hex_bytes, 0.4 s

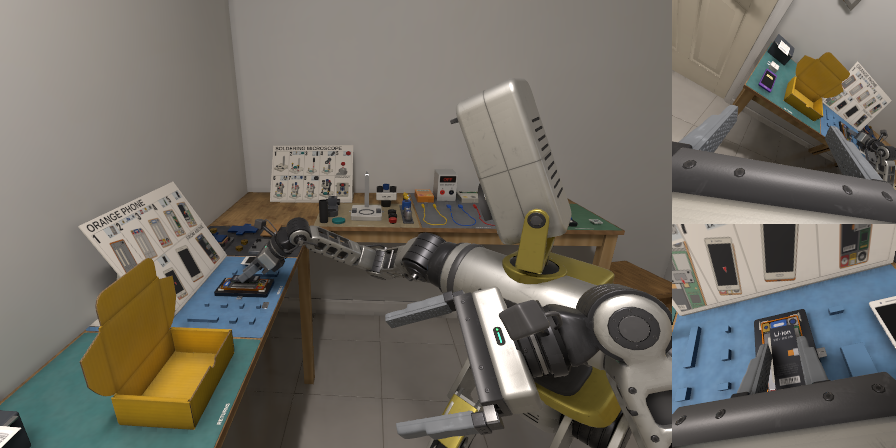R -267 493 957, -77 64 8, 10 0 100, 33. L 68 288 330, -88 42 21, 1 -43 90, 110. Camera 1322, -1 34 94, 100 2 0

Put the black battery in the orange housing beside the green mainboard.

7E977A85A800800800B96800800800800800800000
